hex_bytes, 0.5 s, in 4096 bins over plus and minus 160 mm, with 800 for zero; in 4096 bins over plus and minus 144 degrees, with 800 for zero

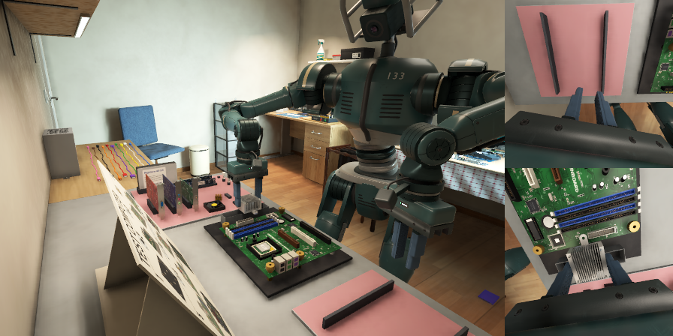R -10 356 797, 1 100 0, -86 1 -51, 57. L 279 312 452, 1 100 0, -29 0 96, 24. Base. Camera 443, 0 31 95, 100 -1 0

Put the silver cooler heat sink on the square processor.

D659BF8127FE8027F9882800800800800800800C89800800800
